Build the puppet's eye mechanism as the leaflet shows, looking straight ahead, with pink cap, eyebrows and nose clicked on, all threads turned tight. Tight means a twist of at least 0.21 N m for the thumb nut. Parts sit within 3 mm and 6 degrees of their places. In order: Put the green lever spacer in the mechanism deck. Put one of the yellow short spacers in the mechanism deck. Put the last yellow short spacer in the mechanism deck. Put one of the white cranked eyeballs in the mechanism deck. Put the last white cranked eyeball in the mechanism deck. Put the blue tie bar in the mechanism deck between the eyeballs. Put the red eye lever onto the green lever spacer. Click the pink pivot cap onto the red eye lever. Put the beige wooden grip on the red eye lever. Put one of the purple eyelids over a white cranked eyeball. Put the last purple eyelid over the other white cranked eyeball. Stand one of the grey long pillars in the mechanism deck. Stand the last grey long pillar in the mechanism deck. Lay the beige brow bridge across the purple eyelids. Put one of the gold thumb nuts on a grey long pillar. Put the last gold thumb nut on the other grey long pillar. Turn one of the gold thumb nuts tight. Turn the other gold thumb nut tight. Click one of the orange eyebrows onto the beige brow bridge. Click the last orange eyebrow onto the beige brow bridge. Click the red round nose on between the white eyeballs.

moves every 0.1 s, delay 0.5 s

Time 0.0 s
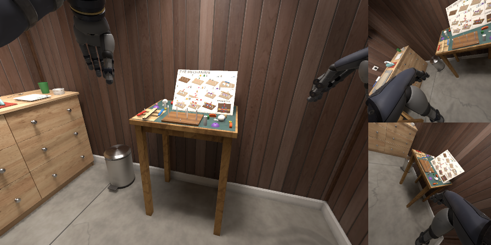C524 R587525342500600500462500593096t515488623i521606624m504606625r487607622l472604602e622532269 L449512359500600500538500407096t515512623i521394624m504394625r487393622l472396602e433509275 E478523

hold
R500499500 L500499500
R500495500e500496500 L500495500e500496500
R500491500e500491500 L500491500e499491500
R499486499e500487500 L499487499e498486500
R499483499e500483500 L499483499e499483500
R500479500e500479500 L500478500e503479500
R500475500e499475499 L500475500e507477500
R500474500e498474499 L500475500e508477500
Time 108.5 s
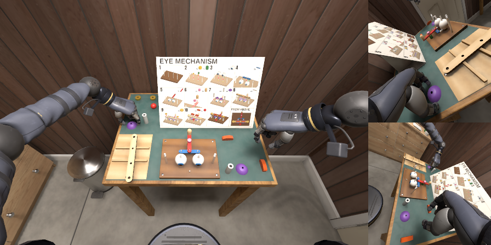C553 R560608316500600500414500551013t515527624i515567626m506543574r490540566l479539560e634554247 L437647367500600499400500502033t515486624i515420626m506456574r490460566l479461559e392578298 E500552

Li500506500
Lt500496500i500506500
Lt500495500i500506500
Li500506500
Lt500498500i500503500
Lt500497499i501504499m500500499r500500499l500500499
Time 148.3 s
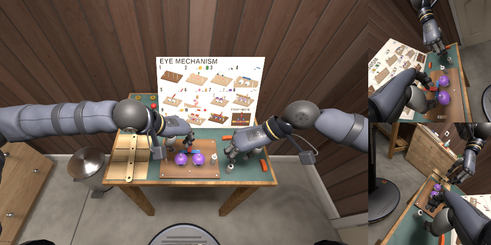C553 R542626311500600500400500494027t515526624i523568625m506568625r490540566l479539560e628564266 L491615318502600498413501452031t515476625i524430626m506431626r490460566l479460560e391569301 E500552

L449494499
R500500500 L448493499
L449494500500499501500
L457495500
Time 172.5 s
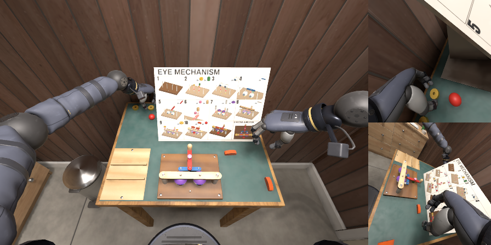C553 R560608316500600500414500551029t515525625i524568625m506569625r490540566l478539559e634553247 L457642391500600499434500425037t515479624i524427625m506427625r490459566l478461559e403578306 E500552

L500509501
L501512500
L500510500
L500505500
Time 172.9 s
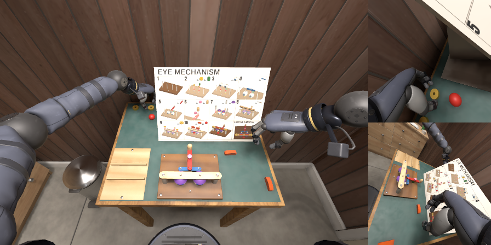C553 R560608316500600500414500551029t515525625i524568625m506569625r490540566l478539559e634553247 L457642391500600500434500425037t515479624i524427625m506427625r490459566l478461559e403578306 E500552

L500502500
hold
hold
Lt500496500i500504500m500505500
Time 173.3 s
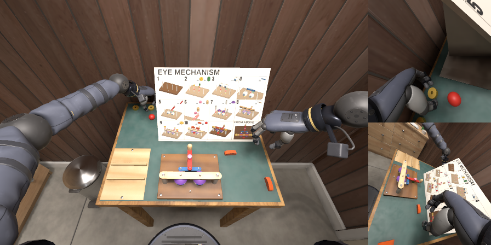C553 R560608316500600500414500551029t515525625i524568625m506569625r490540566l478539559e634553247 L457647392500600500434500425037t515479624i524427625m506427625r490459566l478461559e405579306 E500552

Lt500495500i500505500
Lt500495500i500505500m500505500
Lt500496500i500505500m500506500
Lt500496500i500505500m500505500
Lt500501500i500505500m500501500
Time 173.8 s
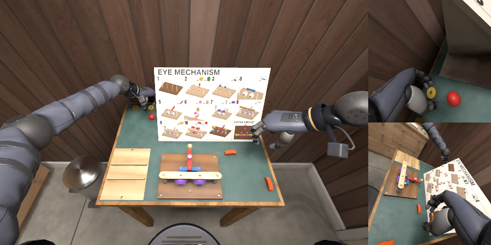C553 R560608316500600500414500551029t515525625i524568625m506569625r490540566l478539559e634553247 L457647392500600500434500425037t515479624i524427625m506427625r490459566l478461559e405580306 E500552

Lt500498500i500501500m500502499
Lt501492498i499502499m500504498
Lt502486497i499504499m500506498r500500497l501500497
Lt501488497
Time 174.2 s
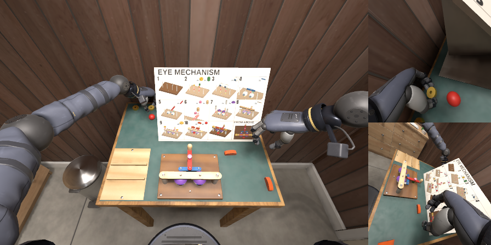C553 R560608316500600500414500551029t515525625i524568625m506569625r490540566l478539559e634553247 L457647392500600500434500425025t515474625i524434626m506434626r490459566l478461559e405580306 E500552

L500499499i499505498m500506498r500500497
L499492496i499506498r500500497l501499498
L497484492l501499498
L493478479m500507498r500500497l500500498
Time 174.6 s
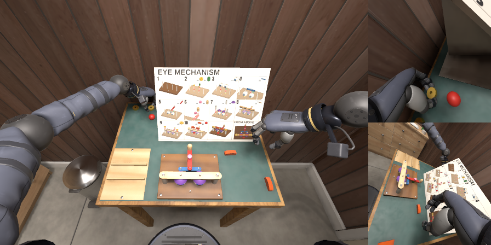C553 R560608316500600500414500551029t515525625i524568625m506569625r490540566l478539559e634553247 L457647392500600500434500425023t515473624i524435626m506435625r490459565l478461559e405580306 E500552

L490476465r500500497l500500498
L487476458t501488497l500500498e459485475
L487477456t501486496i499506498m499507497r500499497l500499498e462484474
L488478457t501485496i499507498m499508497l500499498e466484473
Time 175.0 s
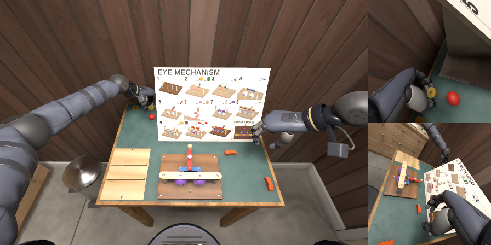C553 R560608316500600500414500551029t515525625i524568625m506569625r490540566l478539559e634553247 L457644390500600500434500425023t515473624i524435625m506435626r490459561l479460555e402578305 E500552

L488478457
L488478457r500499499l500499499
L488478457
L487478457
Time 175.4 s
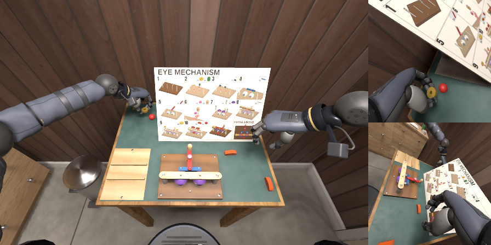C553 R560608316500600500414500551029t515525625i524568625m506569625r490540566l478539559e635553247 L452635376500600501434500425023t515473624i524435625m507435626r490460558l479460553e390574298 E500552

L487478457
L488478457
L488478458
L488478458
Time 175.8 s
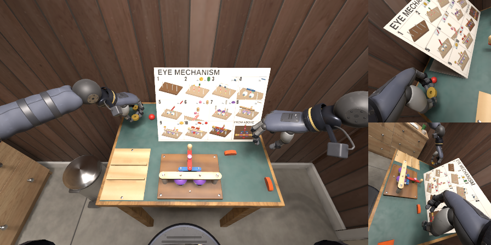C553 R560608316500600500414500551029t515525625i524568625m506569625r490540566l478539559e634553247 L447626358500600501434500425022t515473624i524435625m506436626r490458556l478458551e375568286 E500552

L488478458
L488480461
L490484465
L493493476
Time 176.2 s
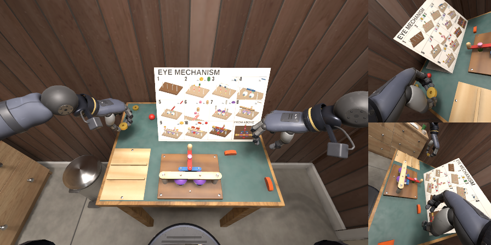C553 R560608316500600500414500551029t515525625i524568625m506569625r490540566l478539559e635553247 L441617339500600501434500425022t515473624i524435625m506436626r490458556l478458551e366562271 E500552

L496502487
L498505495
hold
hold
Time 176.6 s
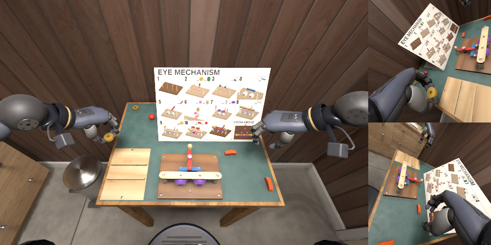C553 R560608316500600500414500551029t515525625i524568625m506569625r490540566l478539559e635553247 L436608322500600501434500425022t515473624i524435625m506436626r490458556l478458551e359554255 E500552

hold
Lt500486496r499499499 B499500500
B490500500
B476500500
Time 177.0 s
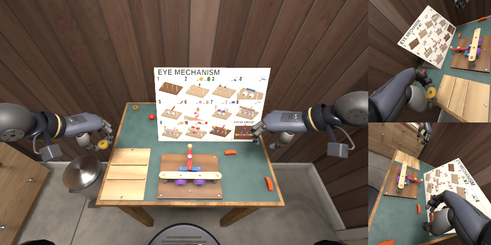C553 R560608316500600500414500551029t515525625i524568625m506569625r490540566l478539559e635553247 L434608317500600500434500425022t515473624i524435625m506436626r490458556l478458551e358551247 E500552

B463500500
B460500500
B468500500
B484500500
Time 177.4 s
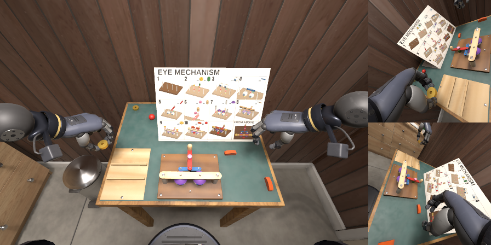C553 R560608316500600500414500551029t515525625i524568625m506569625r490540566l478539559e634553247 L434608317500600500434500425022t515472624i524435625m506436626r490458556l478458551e358551247 E500552

hold
hold
hold
hold
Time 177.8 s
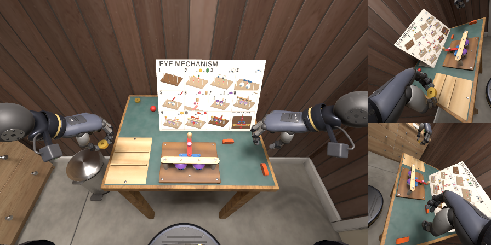C553 R560608316500600501414499551029t515525625i524568625m506569625r490540566l478539559e635553250 L434608317500600500434500425022t514473624i524435625m506436626r490457556l478458551e358552250 E500552

hold
hold
hold
hold
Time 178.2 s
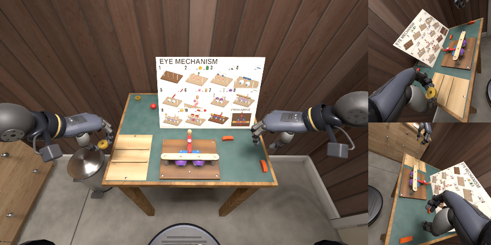C553 R560608315500600500414500551029t515525625i524568625m506569625r490540566l478539559e634553245 L434609316500600499434500425022t514473624i524435625m506436626r490457556l478458551e358551245 E500552

hold
L508494498
L518490499500499500500
L533495501500498500500
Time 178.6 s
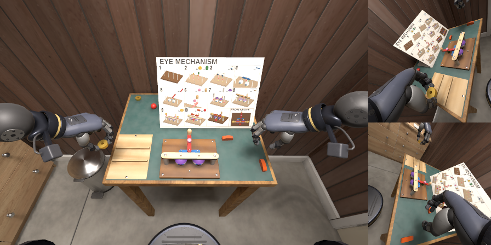C553 R560608316500600501414500551029t515525625i524568625m506569625r490540566l478539559e635553247 L434608317500600500434500425022t514473624i524435625m506436626r490457556l478458551e358552248 E500552

L545504502500497500500
L550508501500497500500
L550508500500497500500
L550508500500497500500
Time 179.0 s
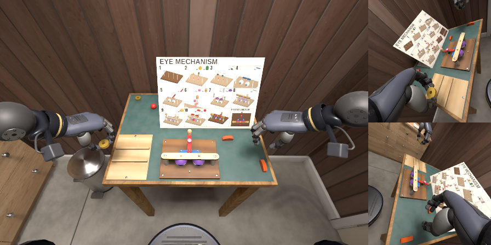C553 R560608316500600500414500551029t515525625i524568625m506569625r490540566l478539559e635553247 L437607317500600500434500425022t514473624i524435625m506436626r490457556l478458551e358552248 E500552

L550509500500497500500e537524555
L550509501500497500500e542521552
L550508501501498500500
L550509500501498500500
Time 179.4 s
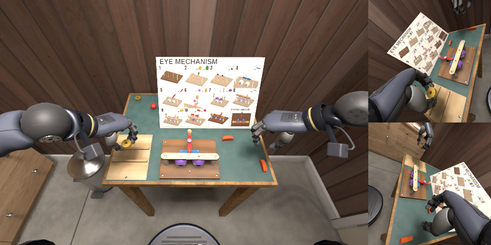C553 R560608316500600500414500551029t515525625i524568625m506569625r490540566l478539559e634553246 L455608317500600500437500422022t514473624i524435625m506436626r490457556l478458551e363559266 E500552

L550509499500497500500
L550508500500497500500
L550509500500497500500e555512526
L550509500500497500500
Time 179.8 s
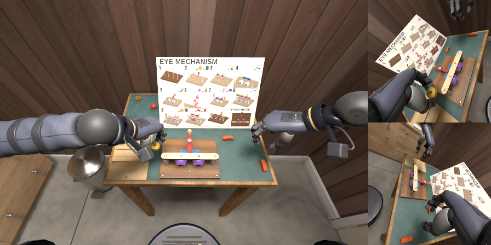C553 R560608316500600500414500551029t515525625i524568625m506569625r490540566l478539559e635553247 L477612317500600500441500419022t514473624i524435625m506436626r490457556l478458551e379570289 E500552

L549508500501498500500
L545508500501498499500
L539509500500498499500
L526511500
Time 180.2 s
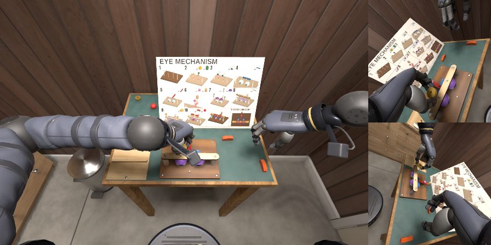C553 R560608316500600500414500551029t515525625i524568625m506569625r490540566l478539559e634553247 L501617317500600500445499417022t514473624i524435625m506436626r490457556l478458551e408580307 E500552

L513511500500499500500
L504507500
hold
hold
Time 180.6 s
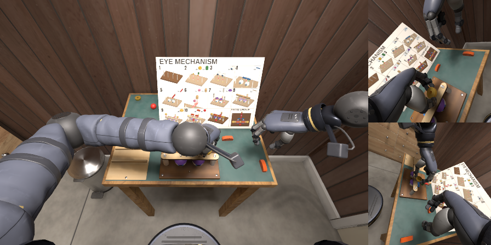C553 R560608316500600500414500551029t515525625i524568625m506569625r490540566l478539559e634553247 L519620317500600500447500415022t514473624i524435625m506436626r490457556l478458551e424584311 E500552

hold
L500500500
L500501500
L499503501
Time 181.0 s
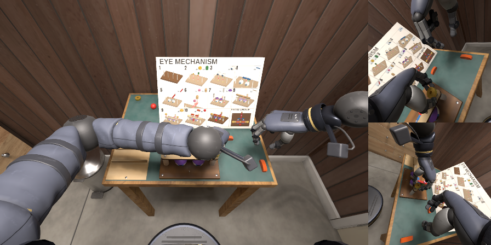C553 R560608316500600500414500551029t515525625i524568625m506569625r490540566l478539559e634553247 L524624317500600500449499414022t514473624i524435625m506436626r490457556l478458551e433587311 E500552

L499504501
L500505500
L500505500
L500505500e499500500
L499505499e499499500
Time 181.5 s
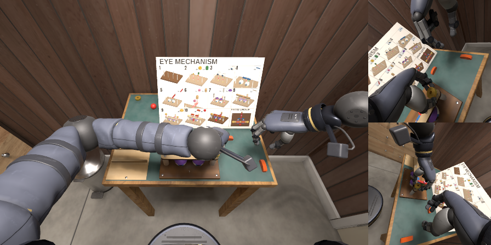C553 R560608316500600500414500551029t515525625i524568625m506569625r490540566l478539559e634553247 L524624317500600500449500414022t514473624i524435625m506436626r490457556l478458551e432587311 E500552

L499503500
hold
hold
Lt501490498i499505499m500505498
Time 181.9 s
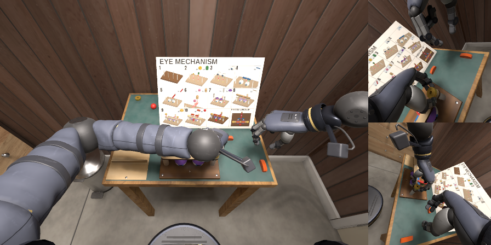C553 R560608316500600500414500551029t515525625i524568625m506569625r490540566l478539559e634553247 L524626317500600500448500414022t514473624i524435625m506436626r490457556l478458551e432588311 E500552

Lt500497500i500501500m500502500
Lt500501500i500499500m500499500
Lt500502500i500498500m500498500
Lt500503500i500496500m500496500
L500501500t500504500i500496500m500495500r500500501
Li500495500m500494500r500501502l500500503
Lr500502506l501502505
Lt501501500r500501504l501502506
Lr500501507l500501503
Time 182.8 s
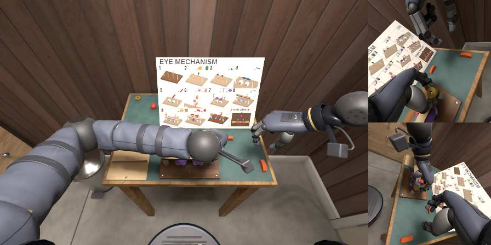C553 R560608316500600500414500551029t515525625i524568625m506569625r490540566l478539559e634553247 L524627317500600500448500414026t514475624i524434625m506434626r490457556l478458551e432587311 E500552

Ll500500502
Lr500501503l500500502
Lr500500502
hold
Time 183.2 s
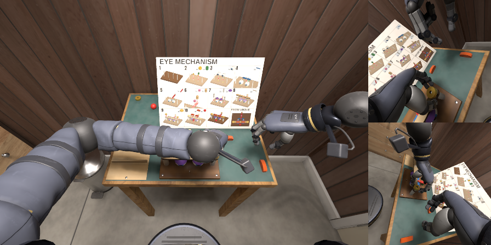C553 R560608316500600500414500551029t515525625i524568625m506569625r490540566l478539559e634553247 L524628317500600500449500414035t514478624i524428625m506428626r490459558l478459553e432588311 E500552

hold
L492493504500499500500t500501500l501501501
L482487509500497500500
L467491516500494500500
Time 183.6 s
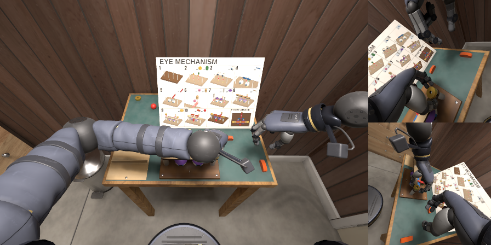C553 R560608316500600500414500551029t515525625i524568625m506569625r490540566l478539559e634553247 L524628317500600500448500414036t515478624i524428625m506427626r490460565l478460558e432588311 E500552

L456497522500492500500
L450501524500492500500e454492490
L450501525500492500500e455490488
L451502525500492500500e457491485
L452502524500492500500e460491483
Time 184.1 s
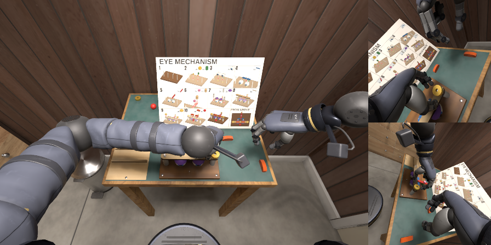C553 R560608316500600500414500551029t515525625i524568625m506569625r490540566l478539559e634553247 L519624320500600500451500413037t515479624i524428625m506427626r490460566l479461559e428586311 E500552

L451502524500491500500e463491481
L450501525500491500500e465490480
L450502525500491500500e468490480
L451502525500492500500e472489481
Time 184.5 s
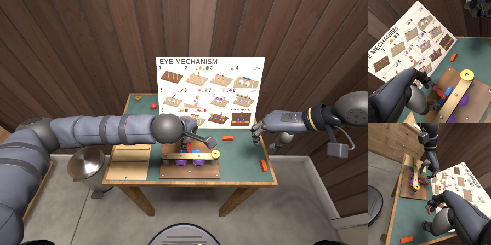C553 R560608316500600500414500551029t515525625i524568625m506569625r490540566l478539559e635553247 L499625331500600500462500407037t515479624i524428625m506427626r490460566l479461559e410583307 E500552

L451501525500492501500
L452501525501491501500
L453502527501492500500
L455503530500492500500
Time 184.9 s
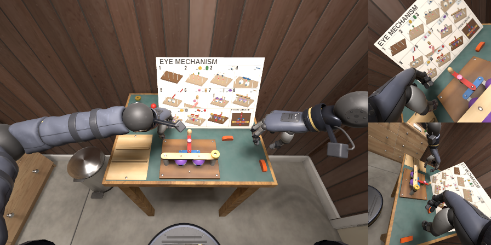C553 R560608316500600500414500551029t515525625i524568625m506569625r490540566l478539559e635553247 L477625342500600500475500403037t515479624i524428625m506427626r490460566l479461559e393579299 E500552

L460503537500493500500
L467504543500494500500e503494506
L476504548500496500500
L484505551501497500500
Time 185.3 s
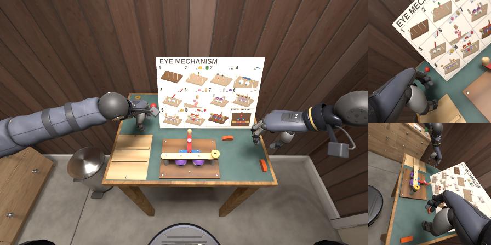C553 R560608316500600500414500551029t515525625i524568625m506569625r490540566l478539559e634553247 L456626353500600500487500401037t515479624i524428625m506427626r490460566l479461559e382575291 E500552

L492506553
L498506554
L501506555
L502509553
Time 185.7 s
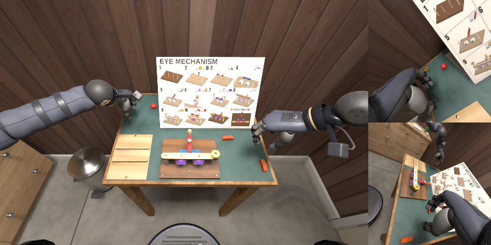C553 R560608316500600500414500551029t515525625i524568625m506569625r490540566l478539559e635553247 L441628370500600500496500400037t515479624i524428625m506427626r490460566l479461559e380572289 E500552

L502516543
L502524530
L501525515
L501521505e514505504
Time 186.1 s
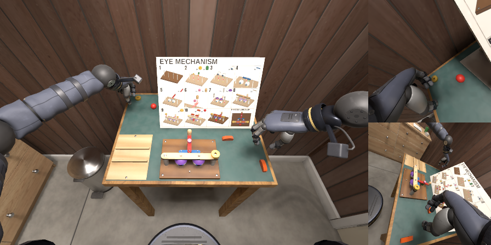C553 R560608316500600500414500551029t515525625i524568625m506569625r490540566l478539559e635553247 L437630392501600500498500400037t515479624i524428625m506427626r490460566l479461559e390573299 E500552

L501512500
hold
L501501499
hold
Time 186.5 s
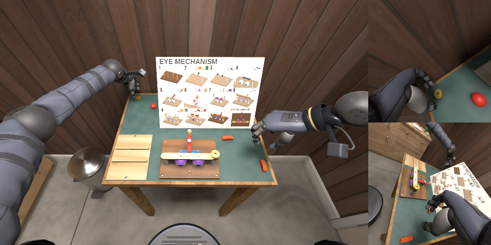C553 R560608316500600500414500551029t515525625i524568625m506569625r490540566l478539559e634553247 L438638409501600500498500400037t515479624i524428625m506427626r490460566l479461559e408576309 E500552

hold
hold
L500503500
L500506500
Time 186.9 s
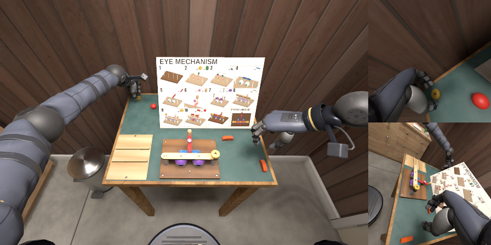C553 R560608316500600500414500551029t515525625i524568625m506569625r490540566l478539559e635553247 L438642409500600500498500400037t515479624i524428625m506427626r490460566l479461559e412577310 E500552

L500510499
L500511499
L500509500
L500505500
L500502500
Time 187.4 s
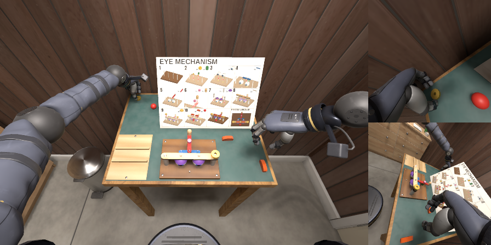C553 R560608316500600500414500551029t515525625i524568625m506569625r490540566l478539559e634553247 L438643409500600500498500400037t515479624i524428625m506427626r490460566l479461559e412577310 E500552

hold
L500500500
hold
Lt500495500i500504500m500505500
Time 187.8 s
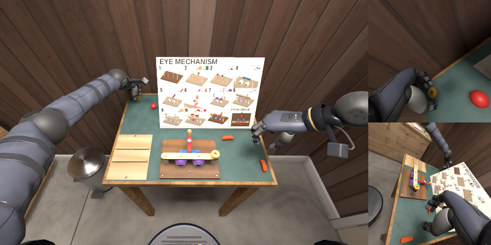C553 R560608316500600500414500551029t515525625i524568625m506569625r490540566l478539559e634553247 L438647409500600500498500400037t515479624i524428625m506427626r490460566l479461559e414579310 E500552

Li500505500m500506500
Lt500495500i500505500m500506500
Lt500496500i500505500m500506500
Lt500496500i500505500m500506500
Lt500499500i500501500m500501499
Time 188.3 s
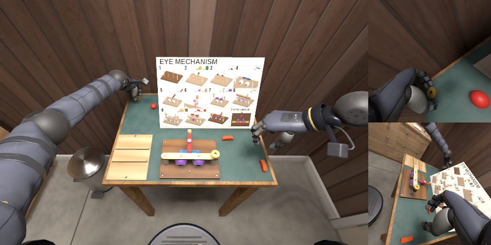C553 R560608316500600500414500551029t515525625i524568625m506569625r490540566l478539559e634553247 L438648409500600500498500400037t515479624i524428625m506427626r490460566l479461559e414579310 E500552

Lt500493498i499502499m500502498r500500499
Lt501487497i499504499m500504498r500500497l500500497
L500499499t501485496i499507498m500507497l501500497
L502492495r500500497
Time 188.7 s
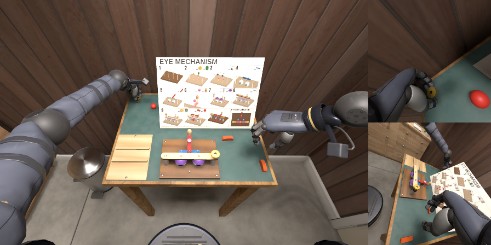C553 R560608316500600500414500551029t515525625i524568625m506569625r490540566l478539559e634553247 L438648409500600500498500400025t515475625i524434626m506435626r490460566l479461559e414579310 E500552

L504486489500501500500t501486496i499508498m500509497r500500497l501499498
L511484476500503500500l501500498
L518485462499505500500t501488497i499507498m500507498r500500497l500500498
L521487454499507500500r500500497l500500498
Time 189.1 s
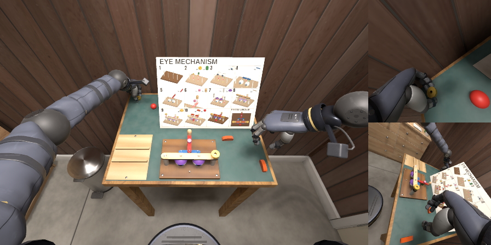C553 R560608316500600500414500551029t515525625i524568625m506569625r490540566l478539559e634553247 L438648409500600500498500400023t515473624i524434626m506435625r490460565l479461558e414579310 E500552

L522488453500507500500t502486496i498507498m500508497l500500498e469495482
L523489453500506500500r500499497l500499498
L523489454499506500500l500499498
L522489453498507500500i499507498
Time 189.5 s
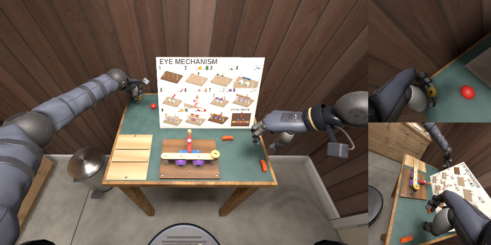C553 R560608316500600500414500551029t515525625i524568625m506569625r490540566l478539559e634553247 L441642402500600501495501400022t515472624i524435625m506435625r490460561l479460555e406578307 E500552

L522489453499507500500
L522489454499507500500r500499499l500499499
L522489454499506499500
L522488454499506499500e493497494
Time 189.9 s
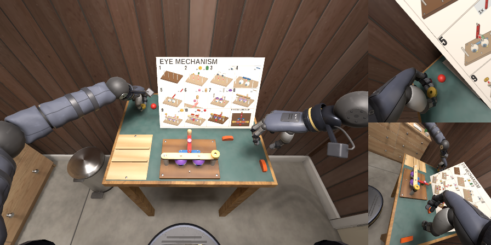C553 R560608316500600500414500551029t515525625i524568625m506569625r490540566l478539559e635553247 L451637382500600501486501401022t515473624i523435625m506436625r490460558l479460552e393577300 E500552

L523489454499507500500r499498499e495497496
L522489454500507500500e498498498
L522489454500506500500e500502499
L522488455499506500500e503503502
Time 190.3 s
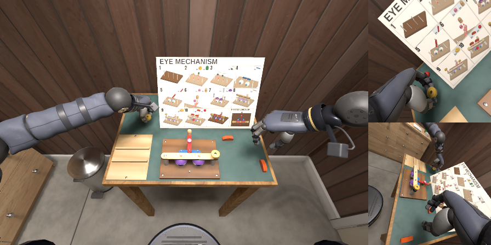C553 R560608316500600500414500551029t515525625i524568625m506569625r490540566l478539559e635553247 L461631359500600501475501403022t515473624i524435625m506436625r490459557l478458551e385577293 E500552

L522489455499507500500
L520491458499506500500
L517493463499505500500
L512499475500504500500
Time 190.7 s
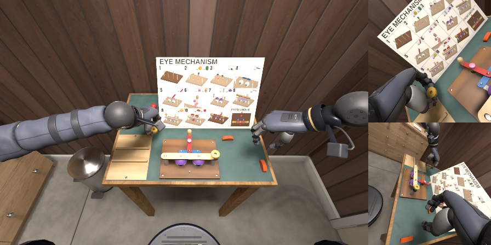C553 R560608316500600500414500551029t515525625i524568625m506569625r490540566l478539559e634553247 L469627342500600501467501406022t515473624i524435625m506436625r490457556l478458551e384577292 E500552

L507506486
L503506494
hold
hold
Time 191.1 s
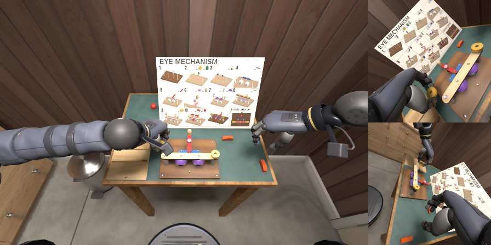C553 R560608316500600500414500551029t515525625i524568625m506569625r490540566l478539559e634553247 L478623323500600500459500409022t515473624i524435625m506436625r489457556l478458551e386579293 E500552

hold
L500500501
L499501502
L499503502
